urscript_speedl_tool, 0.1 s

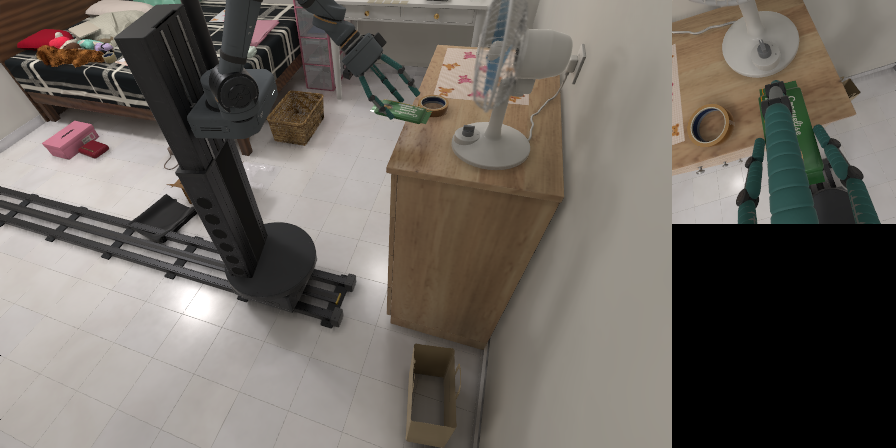R 139 570 953, 63 72 -29, -3 -35 -94, 89. Base. Camera 1632, -6 75 66, 100 9 0

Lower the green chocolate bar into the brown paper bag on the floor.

speedl(in_tool([0.000, 0.000, 0.000, 0.00, 0.00, 0.00]), a=5)
rq_move(106)
set_base([-0.027, 0.013, -0.34])
